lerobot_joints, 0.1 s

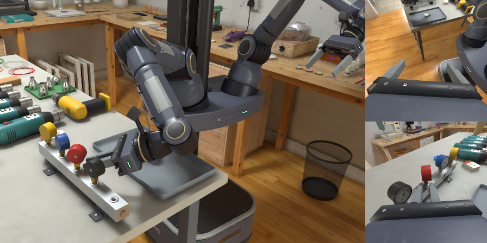R joints 53 51 35 66 73 -104 124, 372 -686 74, -58 -73 -37, -78 62 0, 17. L joints -5 25 0 86 29 78 70, 463 64 215, -14 -74 -66, -96 27 -11, 110. Torso joints 409. Camera 1061 -972 545, -70 56 -44, 61 79 5
{"right_j1.pos": 52.5, "right_j2.pos": 51.1, "right_j3.pos": 35.0, "right_j4.pos": 66.4, "right_j5.pos": 73.0, "right_j6.pos": -103.9, "right_j7.pos": 124.2, "right_grip.pos": 15, "left_j1.pos": -5.5, "left_j2.pos": 24.5, "left_j3.pos": 0.2, "left_j4.pos": 85.6, "left_j5.pos": 29.4, "left_j6.pos": 77.6, "left_j7.pos": 70.0, "left_grip.pos": 100, "t1.pos": 409.3}

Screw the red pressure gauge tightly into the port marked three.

{"right_j1.pos": 53.6, "right_j2.pos": 48.0, "right_j3.pos": 34.9, "right_j4.pos": 74.8, "right_j5.pos": 70.6, "right_j6.pos": -101.2, "right_j7.pos": 126.3, "right_grip.pos": 25, "left_j1.pos": -5.5, "left_j2.pos": 24.5, "left_j3.pos": 0.2, "left_j4.pos": 85.6, "left_j5.pos": 29.4, "left_j6.pos": 77.5, "left_j7.pos": 70.0, "left_grip.pos": 100, "t1.pos": 409.3}
